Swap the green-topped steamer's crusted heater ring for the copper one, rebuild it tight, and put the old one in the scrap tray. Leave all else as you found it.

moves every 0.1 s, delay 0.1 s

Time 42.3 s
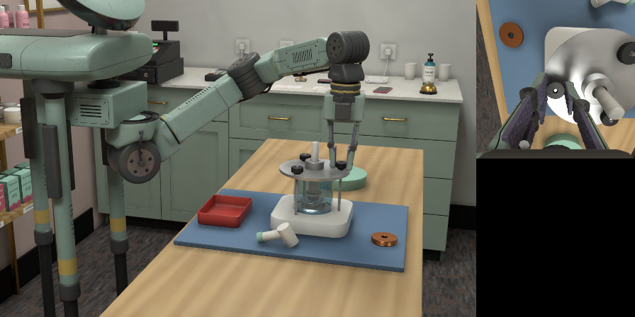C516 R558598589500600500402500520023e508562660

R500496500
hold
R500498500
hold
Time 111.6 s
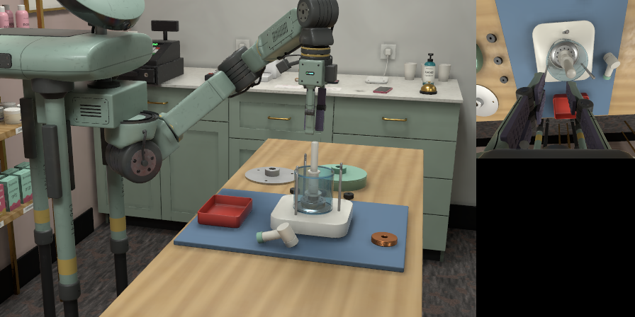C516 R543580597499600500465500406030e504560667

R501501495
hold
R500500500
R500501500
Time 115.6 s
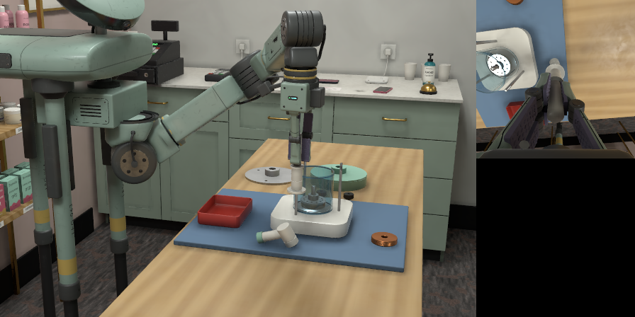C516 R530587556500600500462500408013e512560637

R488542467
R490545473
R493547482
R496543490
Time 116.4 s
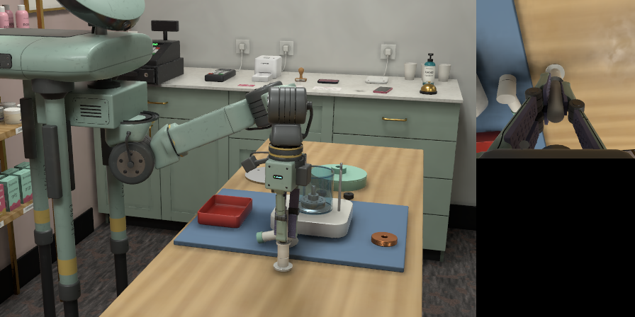C516 R523619538500600500462500408013e520575627

hold
R501500501
R501500501500500500517
R500500500
hold
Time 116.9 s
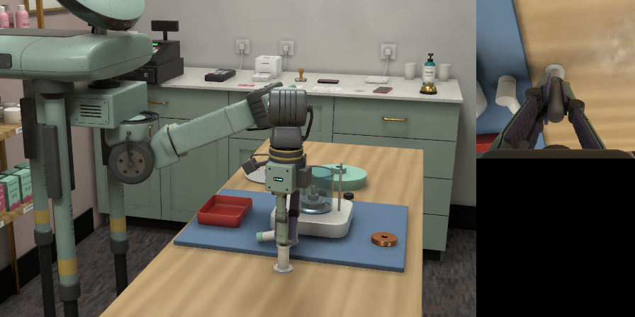C516 R524620538500600500462500408014e520575627

hold
hold
hold
hold
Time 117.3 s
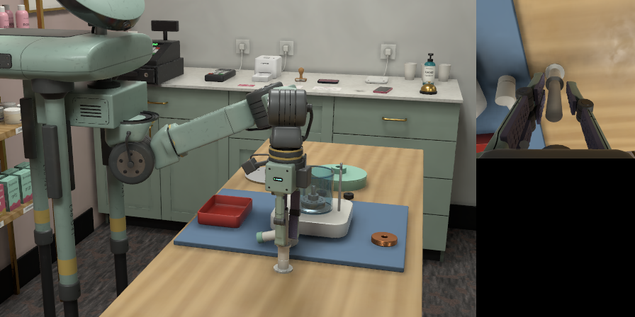C516 R523620538500600500462500408030e520575627

hold
R500488500
R500474500
R500464500
R500461502500500500540
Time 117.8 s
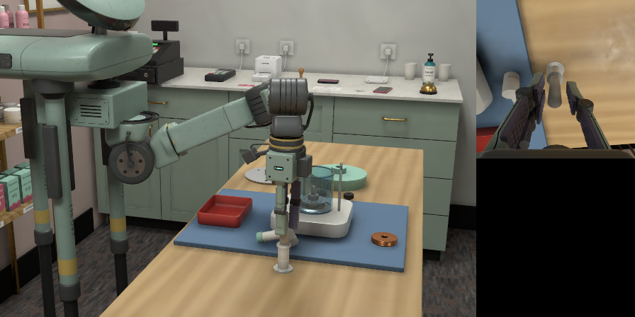C516 R523612538500600500462499408030e519573627

R503461508500500500540
R507463518500500500540
R513471532500500500540
R517478542500500500540
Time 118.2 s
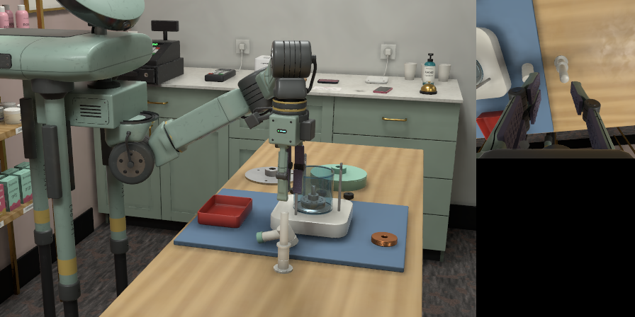C516 R525596544500600499462499408047e516566627

R519485549501500500540e496494540
R519490552501500500540
R519496551501500500534
R520500551
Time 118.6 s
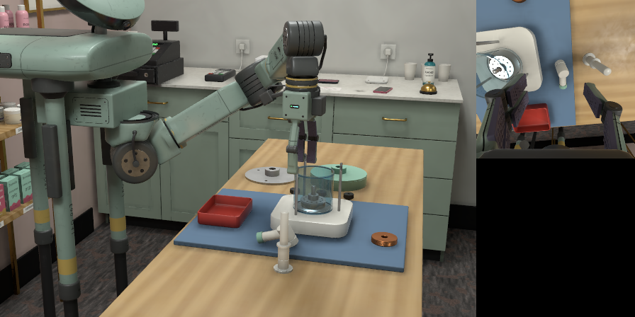C516 R533590565500600499462499408082e514564644

R520504550
R519507549
R516508542
R512508531
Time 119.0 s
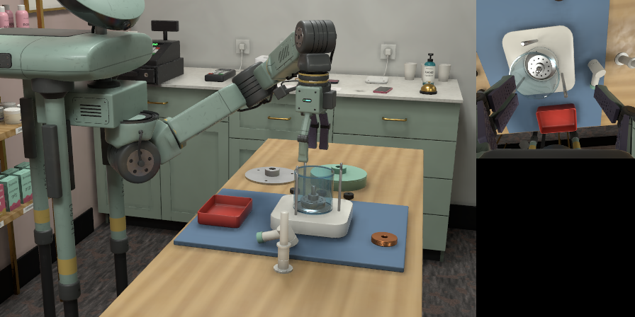C516 R541592586500600499462499408103e512569661

R507505517
hold
hold
hold
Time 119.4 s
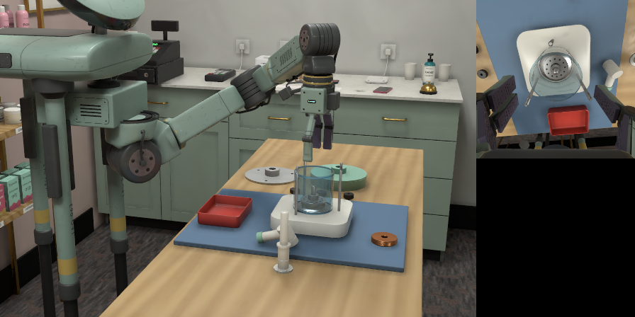C516 R544594593500600500462500408103e511571667

R499511499
R499523499
R500531500
R501531500e501512509
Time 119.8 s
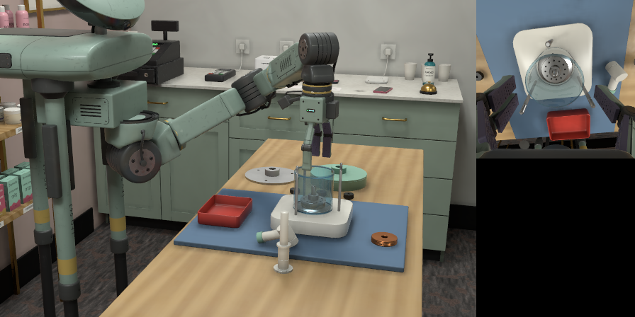C516 R543600592500600500462500408103e511574668

R500524500e500509507
R500515500
R500507500
hold
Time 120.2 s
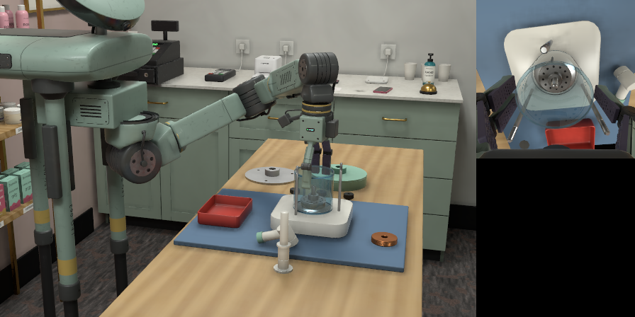C516 R544610592500600500462500408103e512578671

hold
R500500500500500500475
R500500500
hold
hold
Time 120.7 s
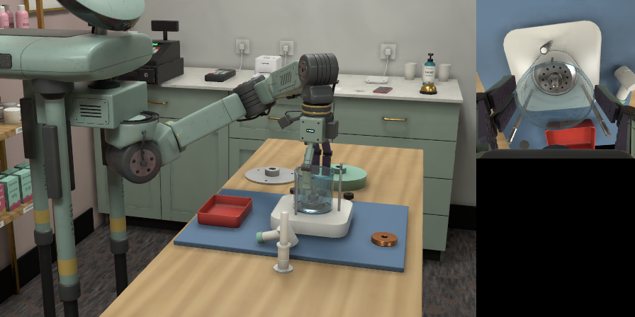C516 R544610592500600500462500408099e512578671

hold
hold
hold
hold
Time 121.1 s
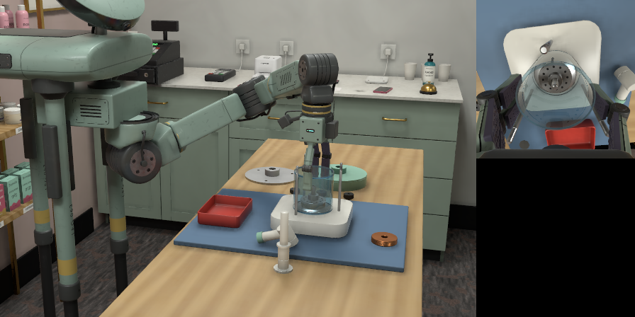C516 R544610592500600500462500408088e512578671

hold
hold
R500489500
R500477500
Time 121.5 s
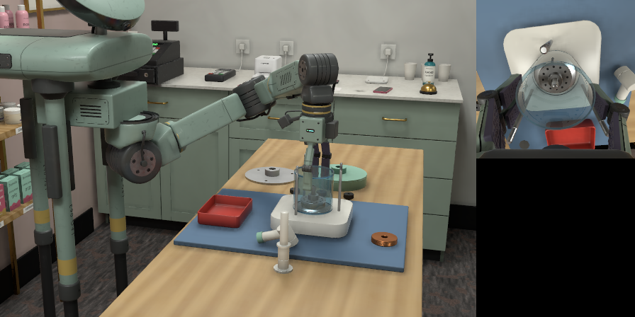C516 R544610592500600500462500408088e512578671

R500467500
R500462500
R500461500
R500461500
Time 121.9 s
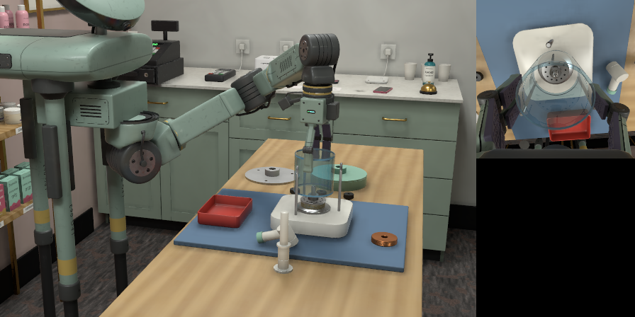C516 R544597592500600500462500408088e511572668

R500462499e491475489
R502464500e486470490
R512470505500498500500e486473490
R525479509500496499500e490481489
